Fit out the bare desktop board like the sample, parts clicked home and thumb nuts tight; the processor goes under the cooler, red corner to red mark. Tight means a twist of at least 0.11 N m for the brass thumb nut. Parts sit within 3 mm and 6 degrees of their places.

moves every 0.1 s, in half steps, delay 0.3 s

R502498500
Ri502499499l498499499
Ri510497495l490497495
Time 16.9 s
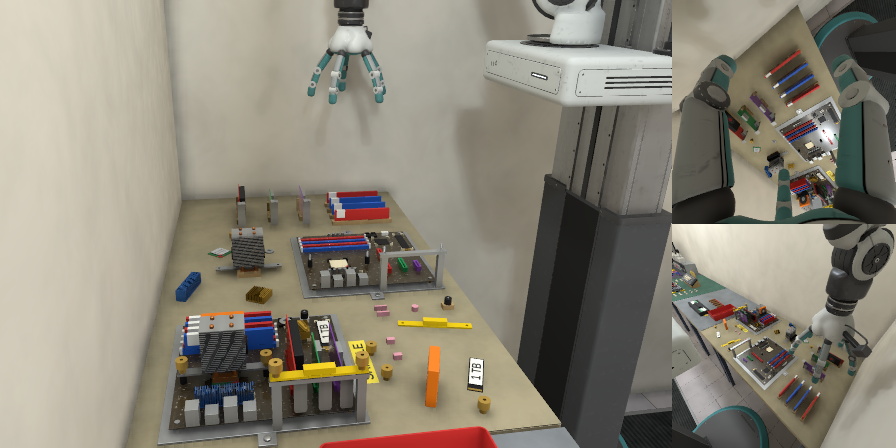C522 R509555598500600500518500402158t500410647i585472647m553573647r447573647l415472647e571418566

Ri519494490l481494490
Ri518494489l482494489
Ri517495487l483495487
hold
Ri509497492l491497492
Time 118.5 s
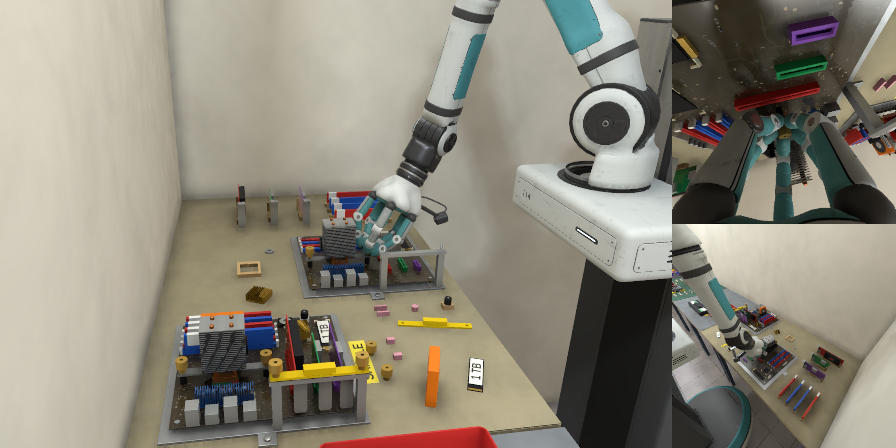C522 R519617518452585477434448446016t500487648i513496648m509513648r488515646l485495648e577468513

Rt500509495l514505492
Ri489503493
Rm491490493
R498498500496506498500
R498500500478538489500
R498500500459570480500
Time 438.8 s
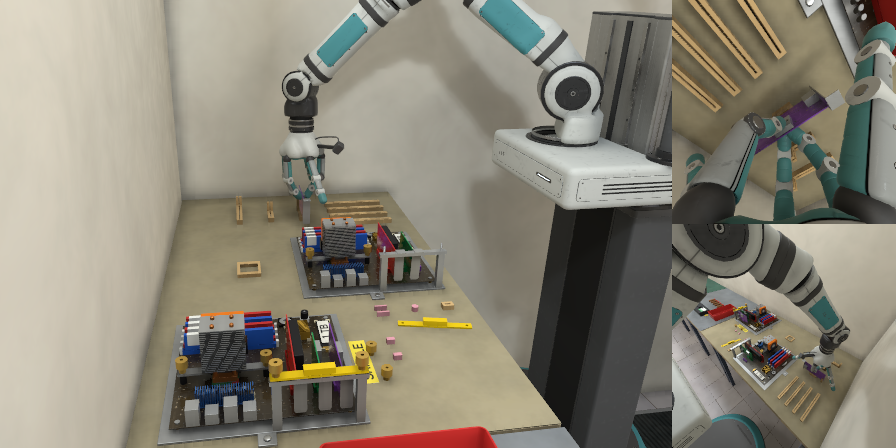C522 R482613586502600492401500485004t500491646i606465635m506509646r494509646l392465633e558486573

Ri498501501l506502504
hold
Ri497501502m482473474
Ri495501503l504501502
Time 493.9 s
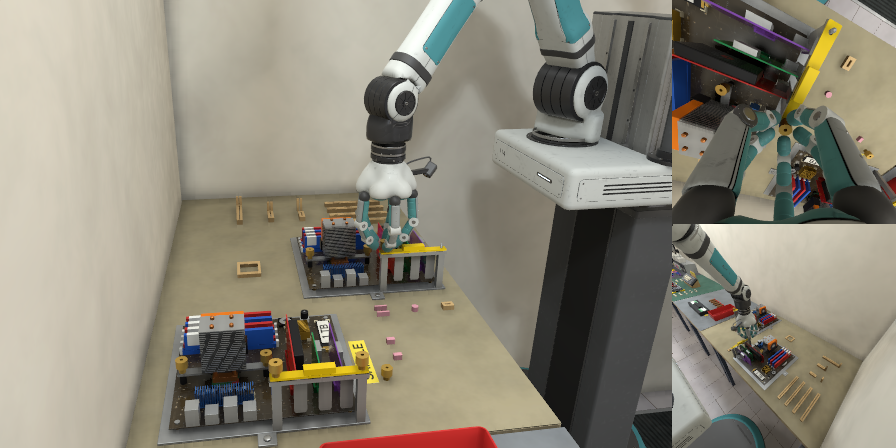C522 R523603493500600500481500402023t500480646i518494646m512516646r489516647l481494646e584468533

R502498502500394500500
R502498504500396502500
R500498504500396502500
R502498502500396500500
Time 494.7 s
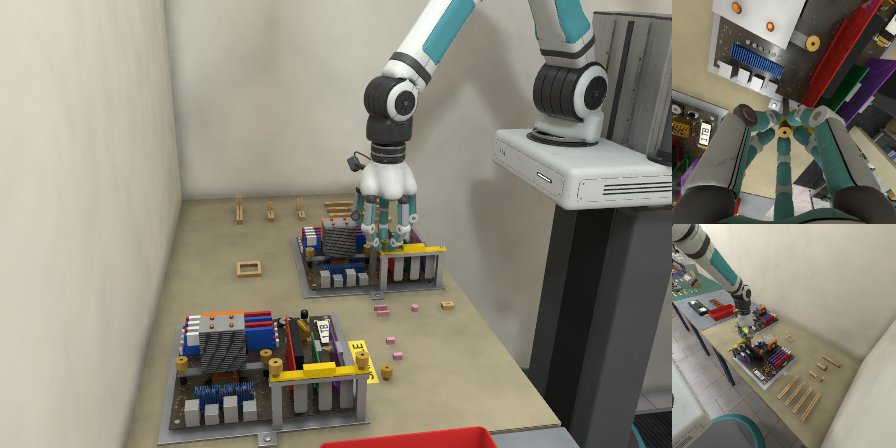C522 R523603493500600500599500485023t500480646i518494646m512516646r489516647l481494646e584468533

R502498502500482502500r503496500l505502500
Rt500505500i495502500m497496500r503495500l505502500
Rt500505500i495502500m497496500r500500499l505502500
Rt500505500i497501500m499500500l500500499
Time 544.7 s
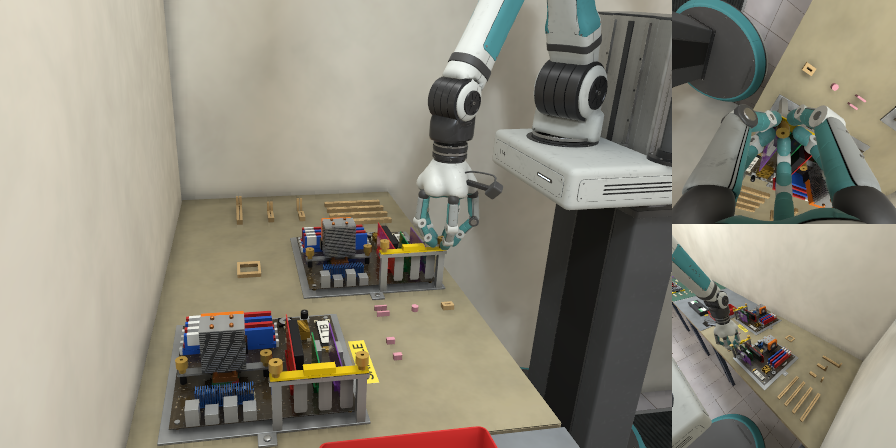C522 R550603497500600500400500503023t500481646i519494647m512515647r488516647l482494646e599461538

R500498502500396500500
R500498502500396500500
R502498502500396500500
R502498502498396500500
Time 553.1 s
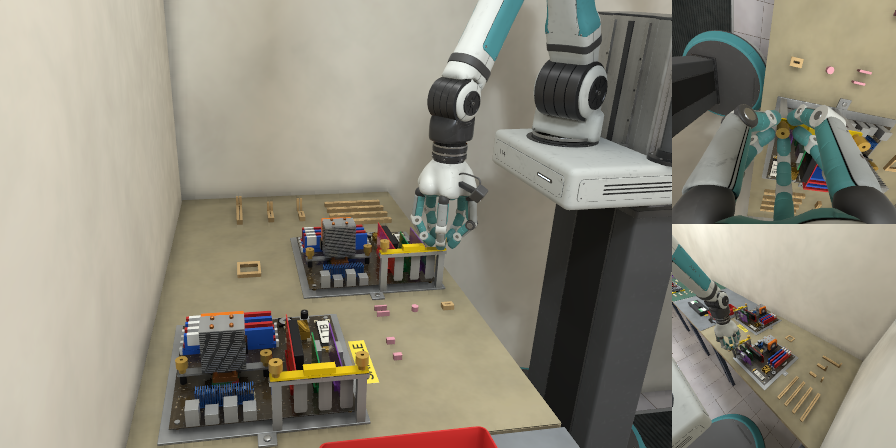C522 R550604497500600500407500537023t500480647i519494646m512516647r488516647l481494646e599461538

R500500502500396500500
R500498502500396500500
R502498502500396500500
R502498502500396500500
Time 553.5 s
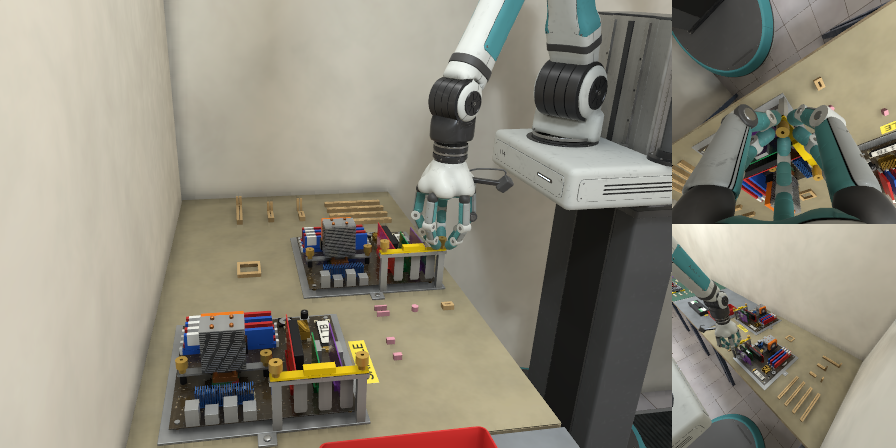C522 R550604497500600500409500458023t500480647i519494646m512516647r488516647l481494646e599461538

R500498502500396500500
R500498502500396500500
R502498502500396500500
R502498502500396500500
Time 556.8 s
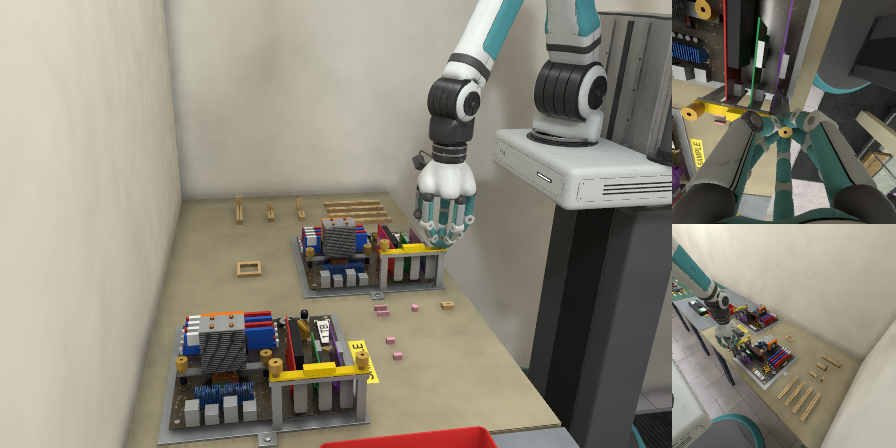C522 R550604497500600500573500432010t500487647i513494647m509511647r492510646l489497646e599461538

R504498500498604500500
R502498498500604500500i480512486m486484487r514484487l520504487
R502498498500604500500
R502496498498604500500
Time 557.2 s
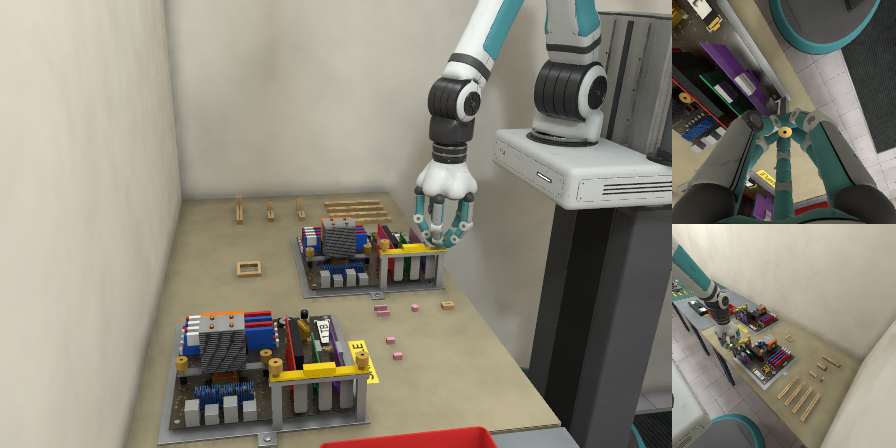C522 R550604498500600500502500400010t500487647i513494647m509511646r492510647l489497646e599461538

R502496498498606500500
R502498498498606500500
R500498496498604500500l521503486
R500496496500604500500
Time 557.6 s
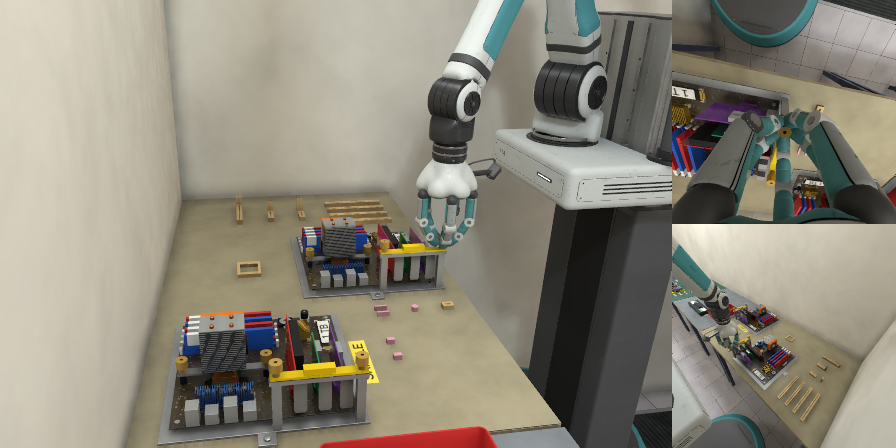C522 R550604498500600500429500429010t500487647i512495647m508511647r492510647l488496646e599461538

R500496496500604500500
R500498496498606502500
R500498498498606502500
R498496498498604500500
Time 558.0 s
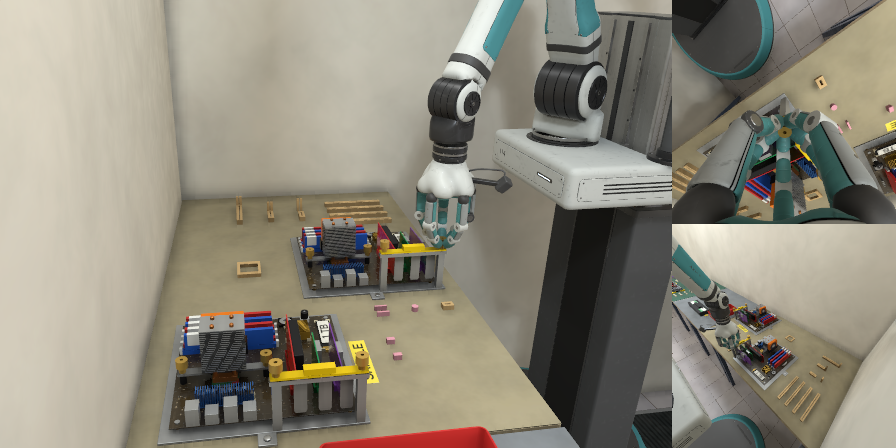C522 R551604498501600501400501501010t500488646i512495647m508511647r492510647l488496646e599461538

R498496498498604500500
R498498498500606502500i481514486m484484486r513482486l522500486
R498496498500606502500
R496496498498606500500i482516486m481486486r510480486l522499486
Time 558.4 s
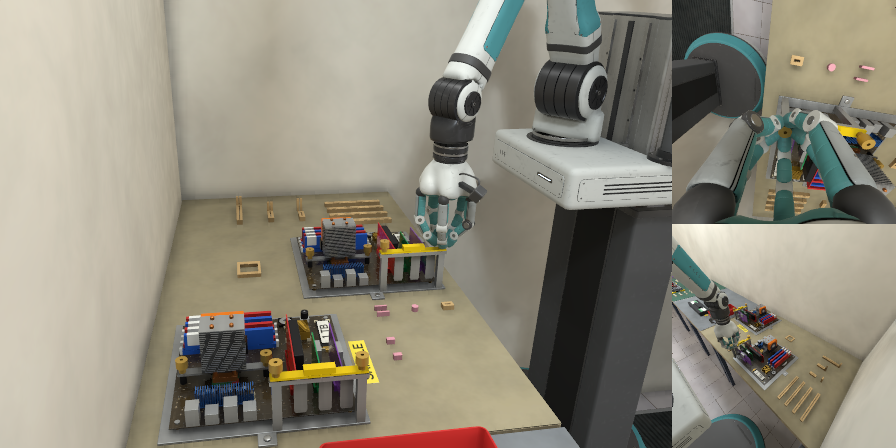C522 R551604498500600500431500572010t500488646i512493647m510510647r494512647l488498646e599461538

R496498500498606500500i483517486r508478485l519502487
R498496500498606500500m479487485r507477485
R498496502500604502500
R500498502500578500500i483516486m477489485r506476485
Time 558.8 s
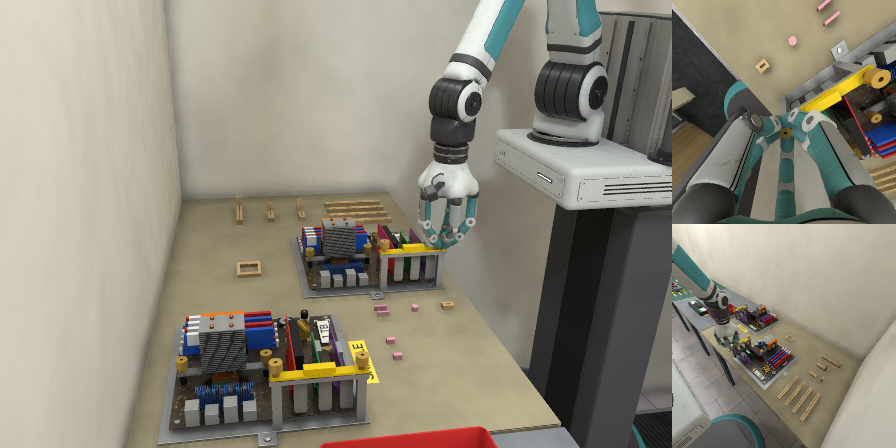C522 R551604497500600500504500600011t500488646i512493647m512509647r496513647l490495645e599461538

R502498502500536500500i485516487m477490486r504474485l522499486
Rt501513492i486518488m476490486r501473486l523496487
Rt501513492r500472485
Rt501513492i486517488m479488486r502473485l523497487
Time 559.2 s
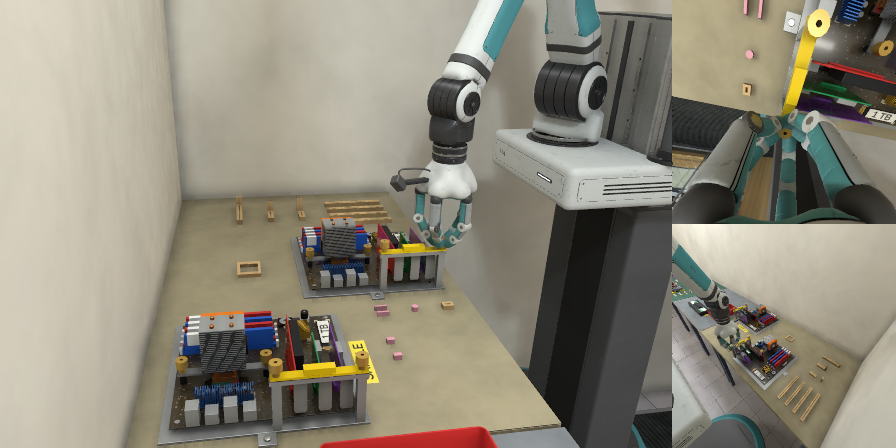C522 R550604497500600500555500583011t500489646i510494646m512508646r498515647l487499646e599461538

Rt500506496i493506495m491493494r503487494l511499494
Rt500501500i500500499m501499500r501500500l500501500
Rt500499500i501500500m501500500r500501500
Rm500501500r499501500l499500500
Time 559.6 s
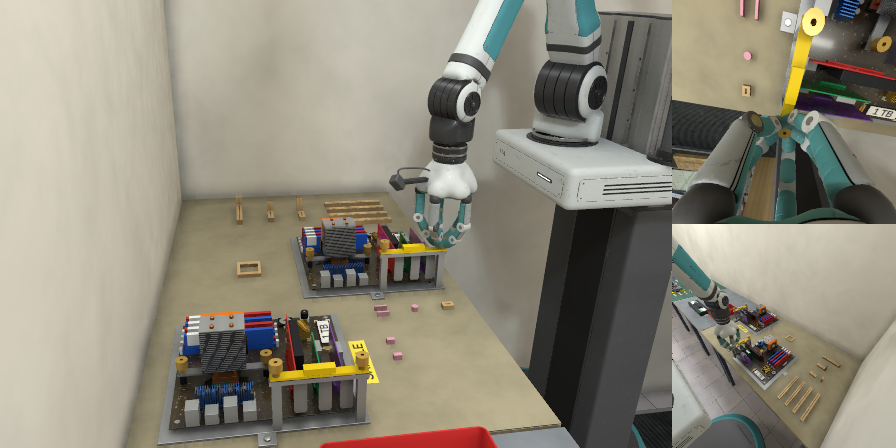C522 R550604497500600500555500583011t500488646i510493646m510510647r498515647l487498646e599461538

R500498502t500500499i501501499l499499499
Rt500499499i501501499m500501499r498500499l499498499
Rt500495499i505500499m501505499r494503499l495497499
Rt500494500i505501500m501506499r493503499l495496500
Ri504501501m500505500r492500500l497497501
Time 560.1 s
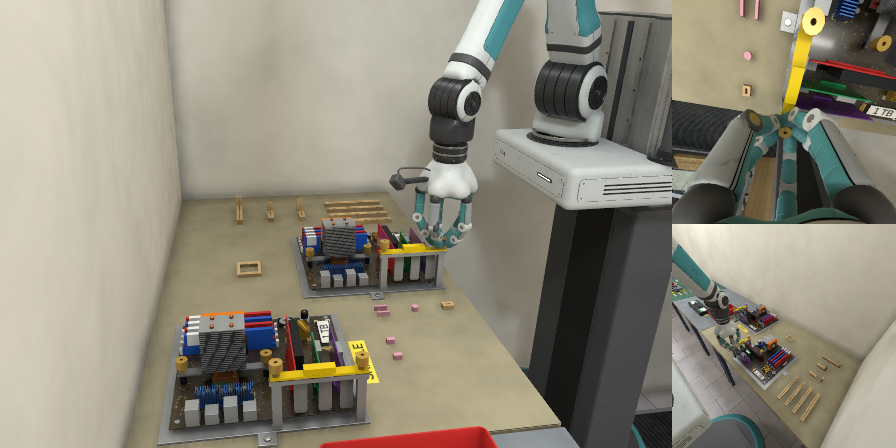C522 R550604497500600500556500583016t500486646i513492646m513511647r498517647l485498646e599461538

Rt500498501i503501501m499502501r495498501
hold
Rm499499500
Rr500499500
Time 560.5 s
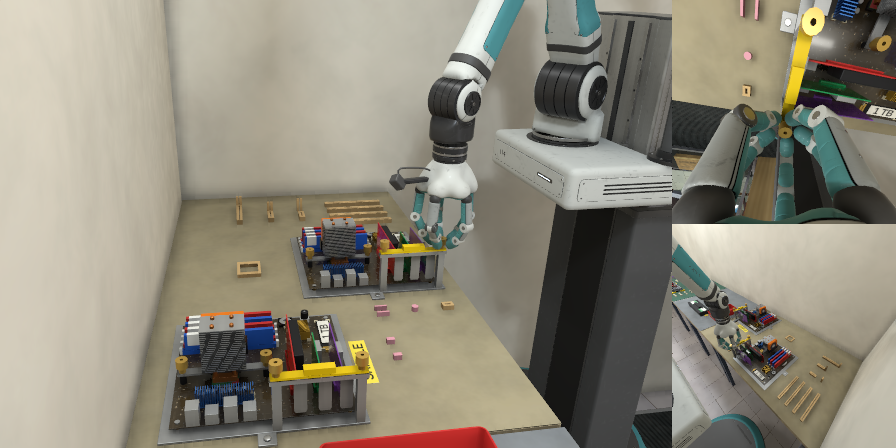C522 R550604497500600500556500583025t500481646i517493646m513516646r489518646l481494646e599461538

Ri500501500m499500500
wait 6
R502480502500494500500
R500464502500482500500
R496464502500452500500
R494472502500422500500
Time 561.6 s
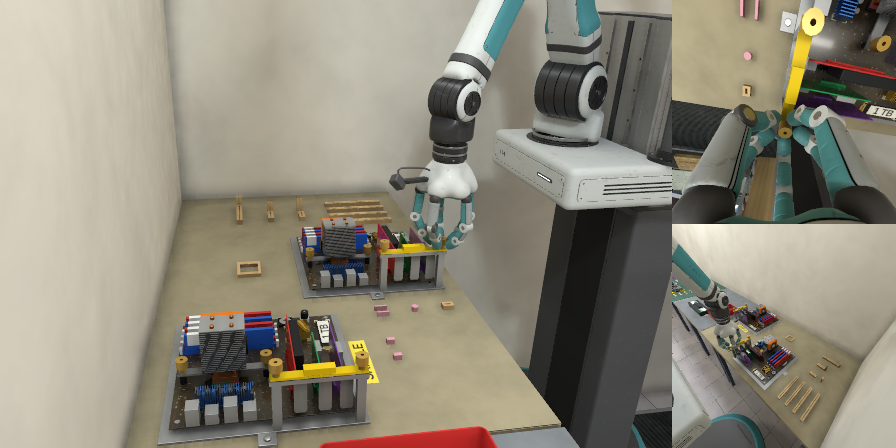C522 R550603497500600500555500583024t500480647i518494646m512516647r489516647l481494646e600461539

R488478500500406500500
R484484499500402500500
R484488499500400500500
R484490501500398500500
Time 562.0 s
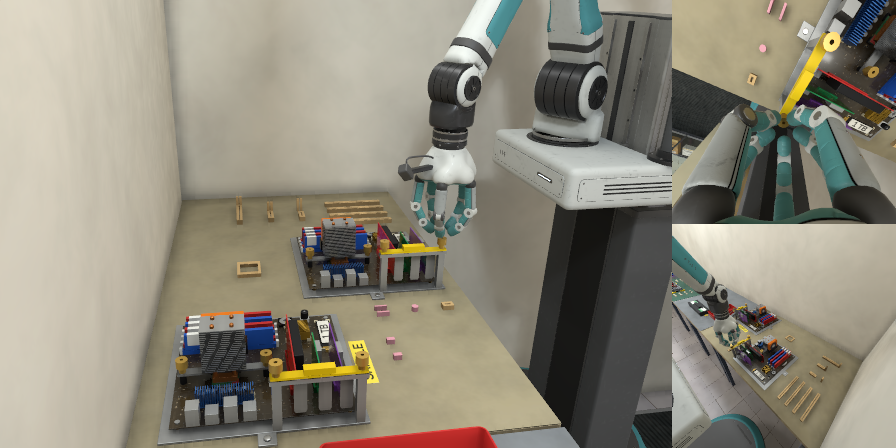C522 R549596497500600500514500599024t500480647i518494646m512516647r489516647l481494646e603459542

R484492501500398500500
R486494499500398500500
R486496499500398500500
R484496501500398500500
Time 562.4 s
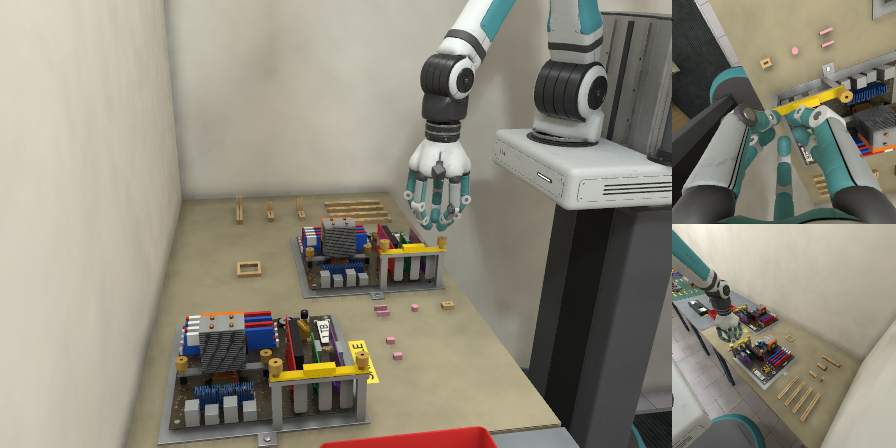C522 R545594496500600500441500581024t500480647i518494646m512516647r489516647l481494646e602460542

R484496501500398500500
R486496501500398500500
R486496499500398500500
R486498499500398500500
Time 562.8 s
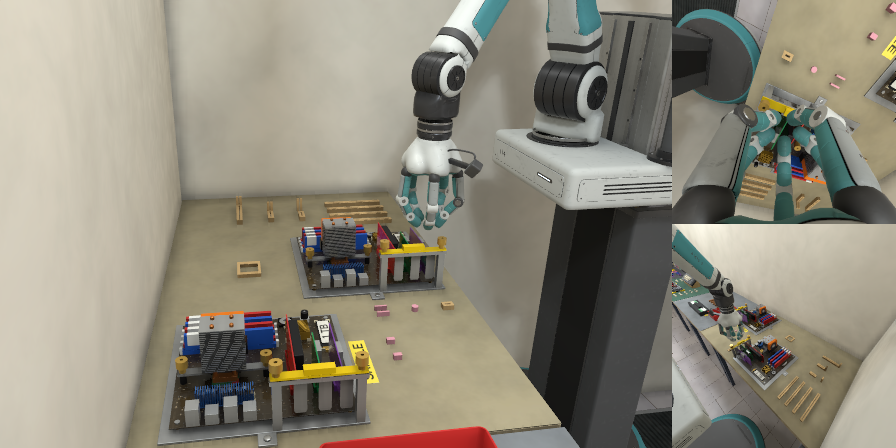C522 R542593496500600500401500516024t500480647i518494646m512516647r489516647l481494646e600460541

R486498501500398500500
R486498501500398500500
R486498501500398500500
R486498501500398500500
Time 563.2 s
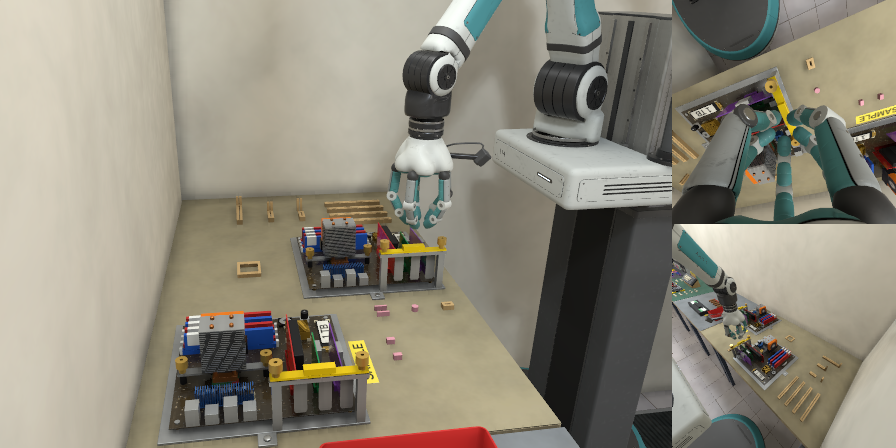C522 R538593495500600500419500442024t500480647i518494646m512516647r489516647l481494646e598461540

R486498501498398502500
R486498501498398502500
R486500499500398500500
R484500499502400500500
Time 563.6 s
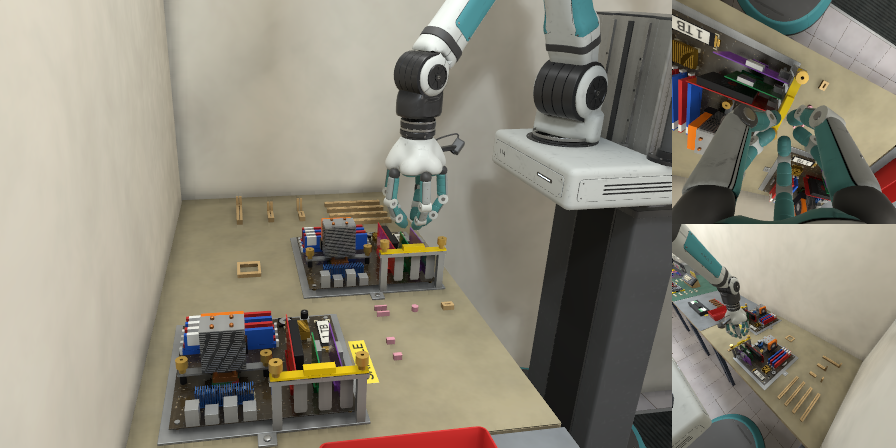C522 R535593495500600500483500401024t500480647i518494646m512516647r489516647l481494646e596462539

R484500501500400502500
R484498501500398500500
R482500501500398500500
R480502499498398500500
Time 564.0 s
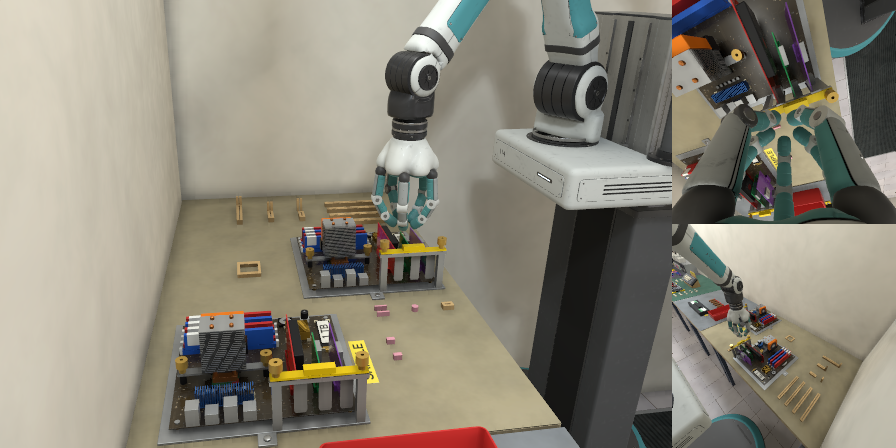C522 R531593494500600500557500418024t500480647i518494646m512516647r489516647l481494646e593463538

R482504499498402502500
R482504499500412502500
R486506501500430500500
R492508500500450500500
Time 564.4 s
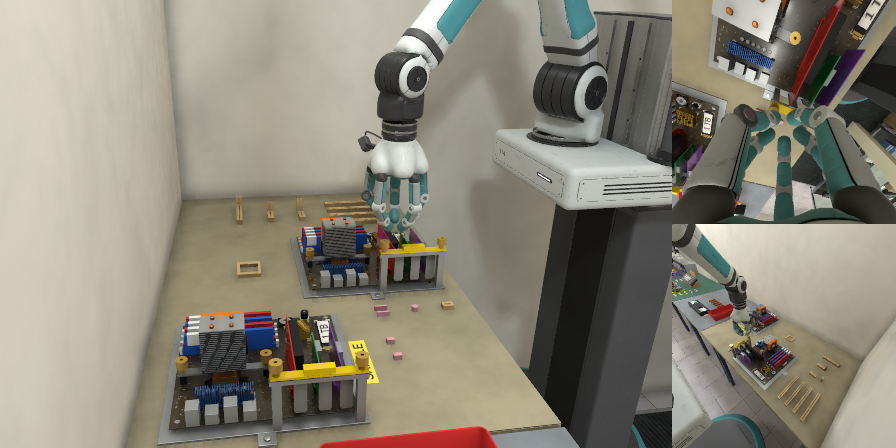C522 R527594494501600500598499481024t500480647i518494646m512516647r489516647l481494646e590464537

R496504502500474502500
hold
hold
hold
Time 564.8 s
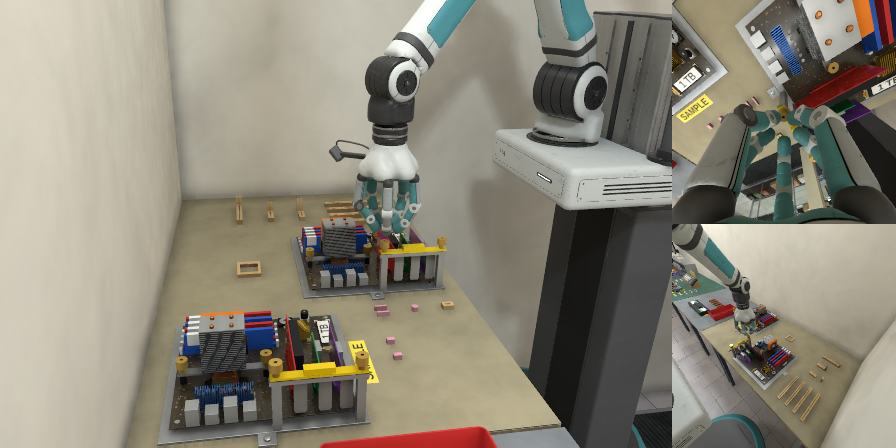C522 R524596493500600500596500528024t500480647i518494646m512516647r489516647l481494646e588466535

R502498502
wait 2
R502504502
R502512502
R502516502
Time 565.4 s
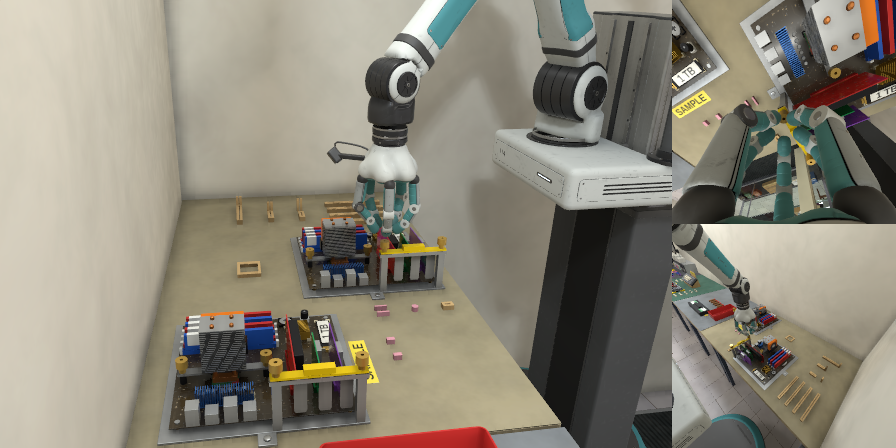C522 R524596493500600500596500529024t500480647i518494646m512516647r489516647l481494646e588466535

R502516502
R502516502
R502516502
R500514502
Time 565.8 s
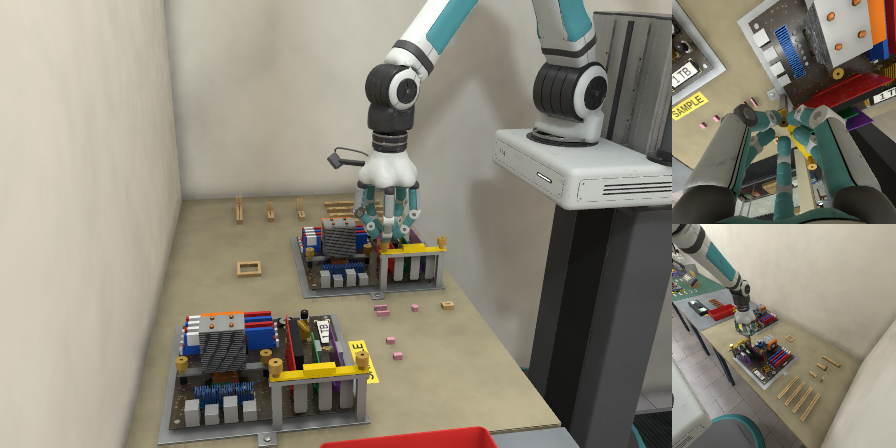C522 R524599493500600500596500529024t500480647i518494646m512516647r489516647l481494646e586467534

R500514502t500502500i499500500m499498500r501498500l501500500
Rt500505500i496501500m497495500r503496500l504501500
Rt500505500r503496500l504501500
R502498502t500505500i496501500m496495500r503495500l505501500
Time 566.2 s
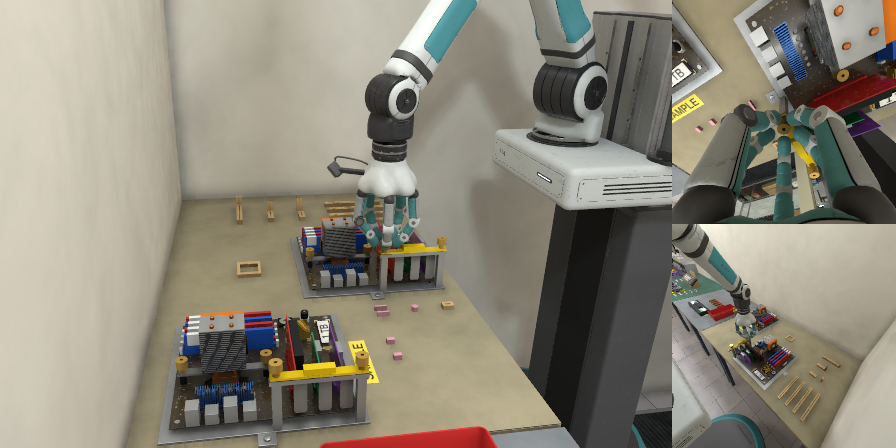C522 R524603493500600500596500529023t500481647i518494646m511516647r489516647l481494646e584468533

Rt500505500i495502500m496495500r503495500l505501500
Rt500500499m499499499r500499499l505501500
Rt500504498i496501498m496495497r504495497l504501498
Rt500510494i489504492m491488491r509488491l511504492
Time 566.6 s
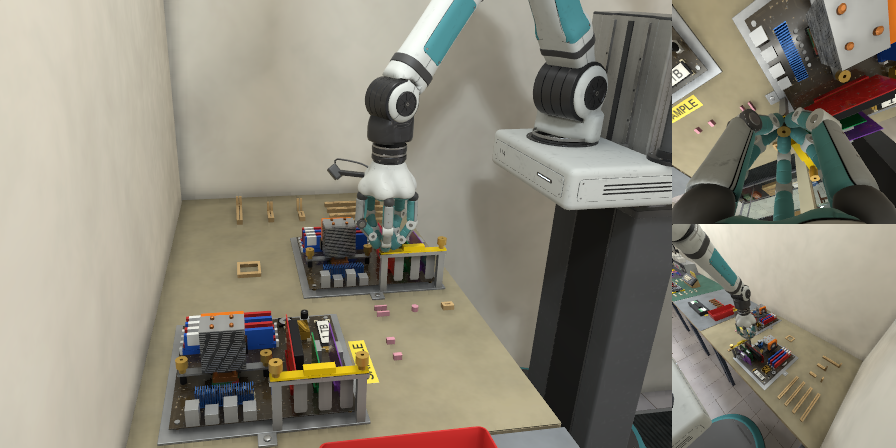C522 R524603493500600500596500529013t500486648i514495647m509512648r491512648l486495647e584468533

Rt500515491i482506487m487482486r513482486l518506487
Rt500516490i481507486m486481484r514481485l520506486
Rt500515491i482507487m486481485l519506487
Ri482507488
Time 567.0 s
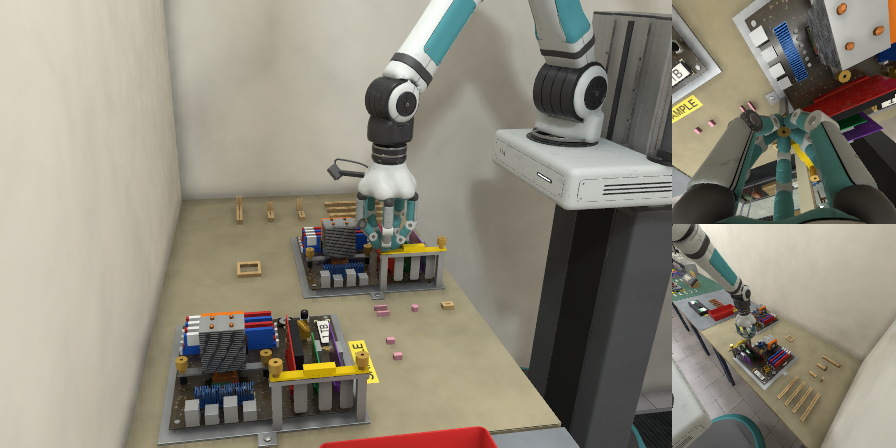C522 R524603493500600500596500529011t500487646i512495646m508510647r492511647l487496646e584468533

Rm487482486
hold
R502496502500508500500
R502496502500544500500
R502496502498584500500
R502496502498600500500i482509487m485483485r513482486l520504487
R502496502500604500500r512482486l520502488
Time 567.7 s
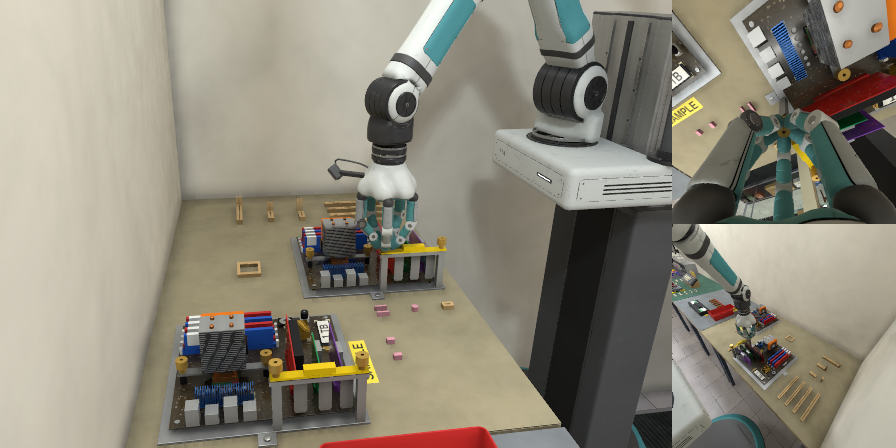C522 R524603493500600500599500515010t500487646i512495646m509510647r492511647l487497646e584468533

R502496502500606500500
R502496502500604500500
R502496502500604500500
R502496502500606500500i482511487m483484485r511481486l520501487
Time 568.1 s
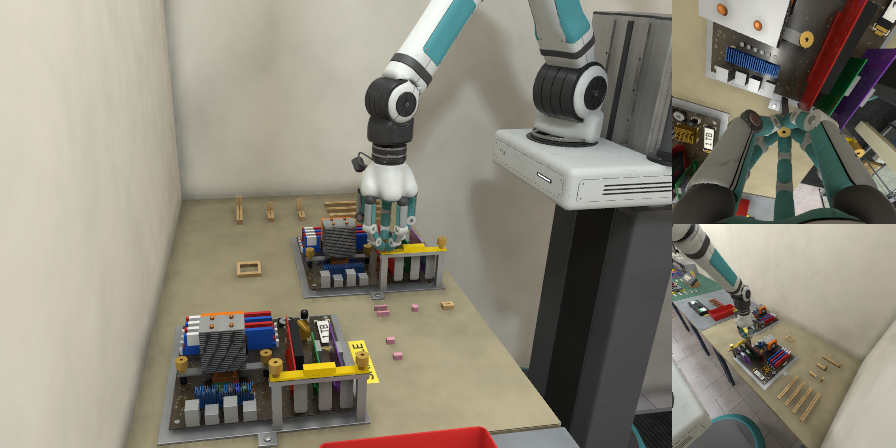C522 R524603493500600500580500441010t500487646i512494646m509509647r493511646l487497646e584468533

R502496502500606500500
R500496502498604500500
R500496502498604500500
R502496502500606500500i482511487m483485486r511482487l520500488
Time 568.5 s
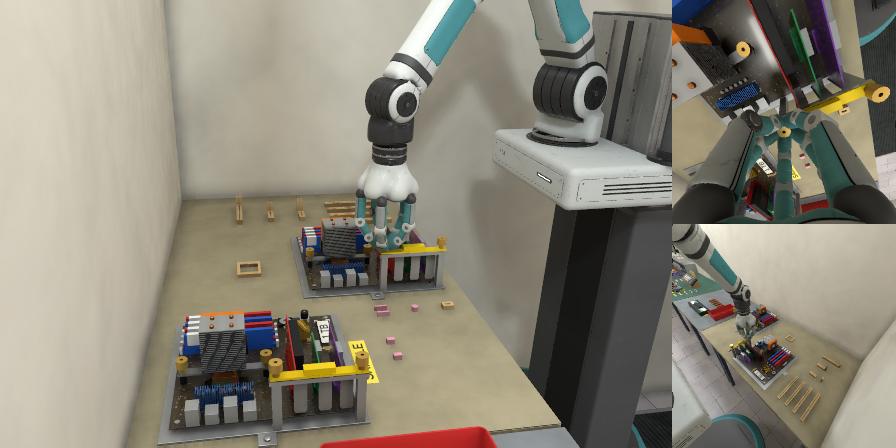C522 R524604493500600500513500401010t500487646i512495646m509509647r493511646l487497646e584468533

R502496502500606498500
R500496502500604500500
R500496502500604500500
R502496502498606500500
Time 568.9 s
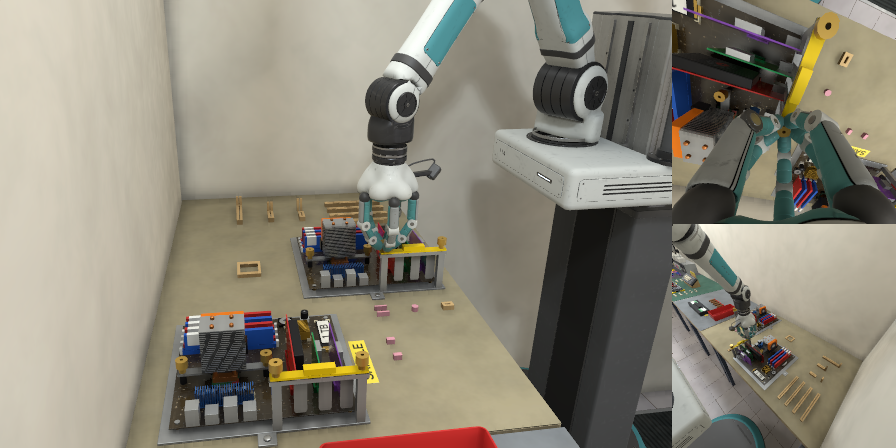C522 R524604493500600500438500421010t500487646i513495646m509510647r492511646l487497646e584468533

R502496502498606500500m483485486l521499488
R502496502500604500500
R500496502500604500500
R500496502500606500500i482511487m481486485r509481487l521499487
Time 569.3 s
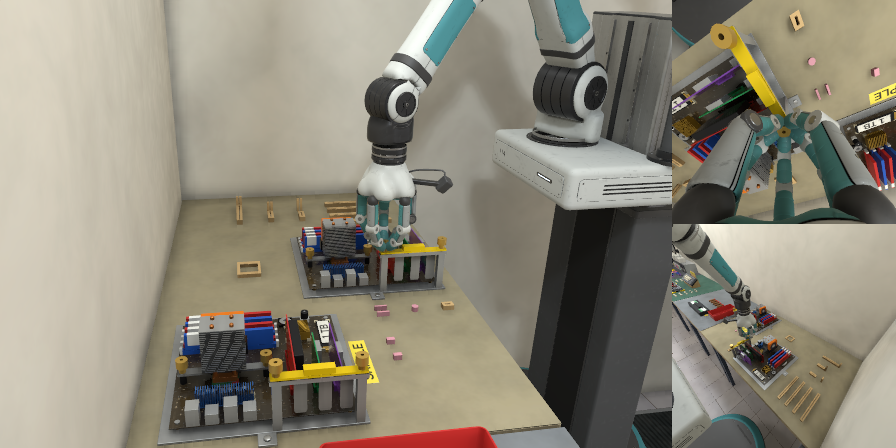C522 R524604493500600499401500489010t500487646i513495646m509509647r493511646l487497646e584468533

R500496502500606500500
R500496502500606500500m479487485r507479487l519502488
R500496502500606500500l517505489
R500496502500606500500
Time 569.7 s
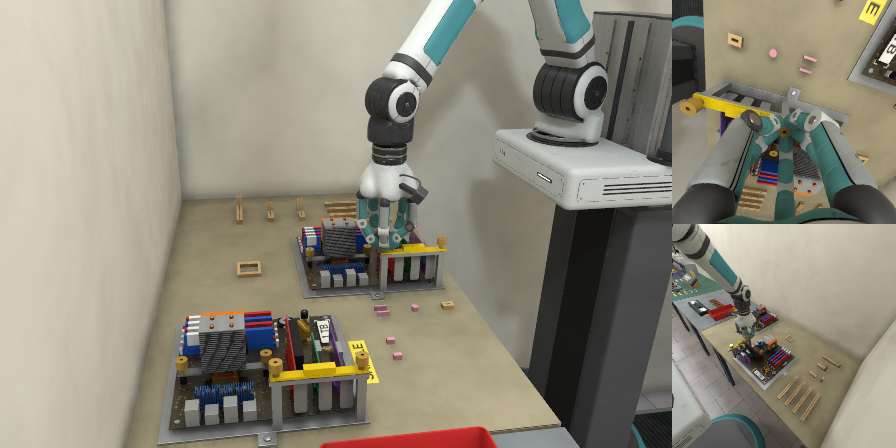C522 R524604493500600500423500563010t500487646i512496646m510508647r494512646l489493645e584468533

R502496504500606500500m478488485r507478486l517506488
R504496506500606500500t501514492i485511488m478490486r505476486l521503487
R504496506500606500500
R504496504500606500500t501514492i488515489m476492486r500474486l523498486
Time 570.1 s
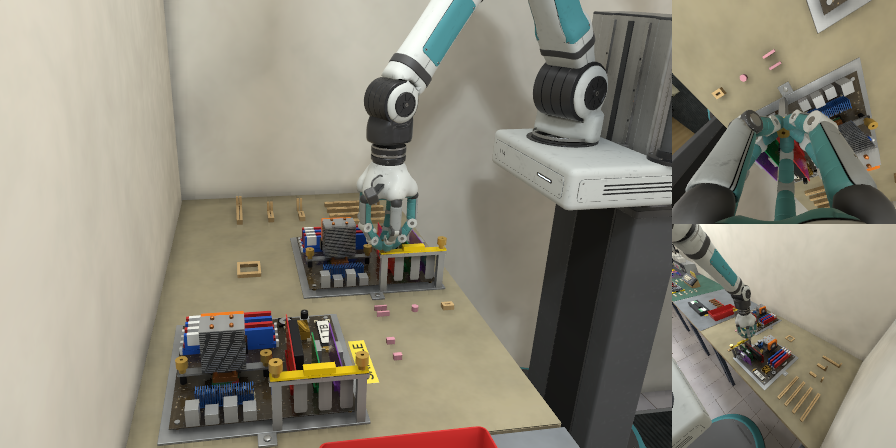C522 R523603493500600500492500600010t500488646i509494645m511506646r497514647l486497646e584469533

R506496504500586500500t501513492i489515490r497472486l522502487
R508496504500544500500t501512492i490513491m478495488l524501485
Rt501511493i493512493l522509484
Rt502512493i487506491m481498492l521513484
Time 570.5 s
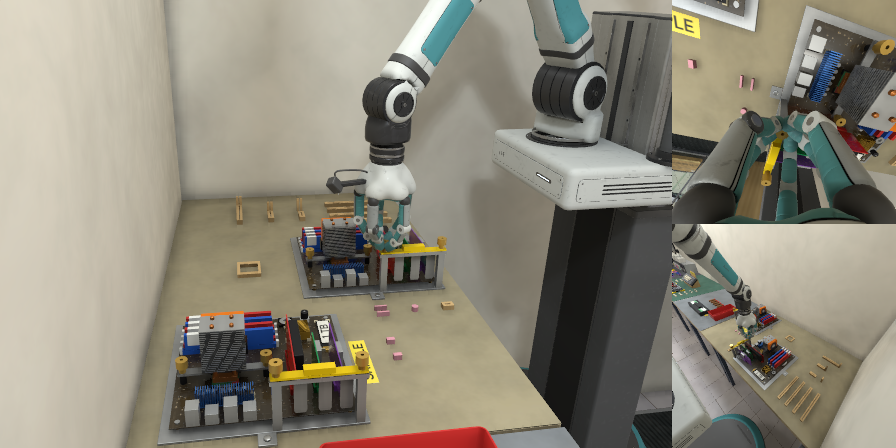C522 R522604493500600500561500579006t500490645i507496643m508504645r501514645l489491646e584469533

R512496500m487497494r497475488l516514488
R502498502500500500500r498475487
Rt500512492i486505490
Rm485495492r496474487l519512486
R506498500
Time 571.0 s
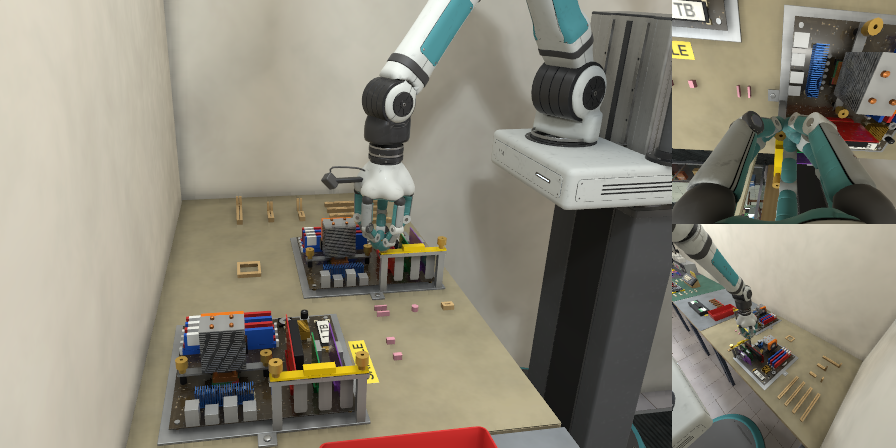C522 R522604494499600500565501576005t500490645i508497644m507505645r501513645l489490646e583469533

R502498502500500500500
Rm486496492
Ri487504490m490486488r496475488l518515486
Rr496475488l517515487
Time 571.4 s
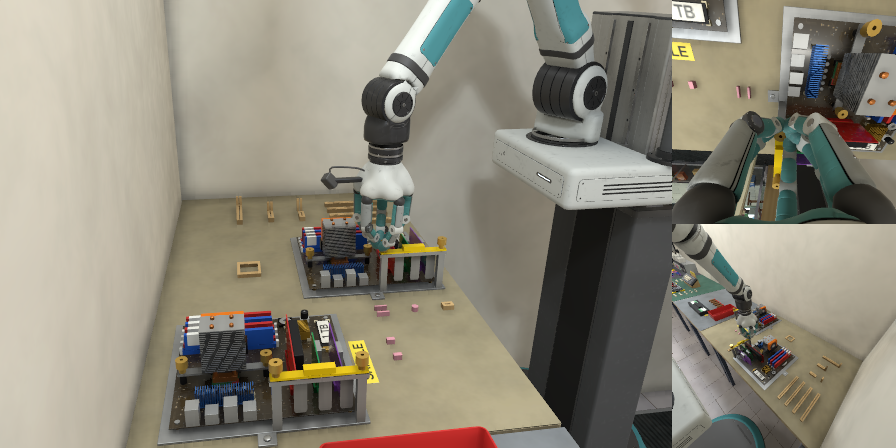C522 R522604494499600500566501576004t500491645i508498643m505506645r500512645l488490646e583469533

Ri488504491m492485488r496476488l513516489
Rt500509494i491504492m494487490r500481489l511514491
Rt500503497i498502497m499494496r496491496l503506497
Rt500499499i503500500m504500500r496500500l497500500
Rt500498500i504500501m505500500r494500501l495501501
Ri504500501m505500500l494501501
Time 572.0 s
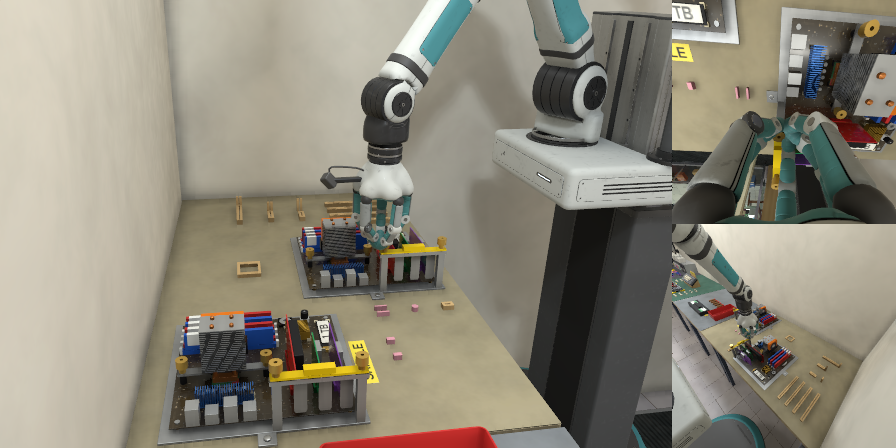C522 R522604494499600500566501575004t500491645i509497643m505507645r499512645l492490644e583469533

Rt500499499m504500499r493498500l496501500
Rt500497499i503500499m503501499r492499500l496501500
Rt500494501i505500501m505504500r489501501l494501501
Rt500494502i506499502m505505501r488502502l495503502
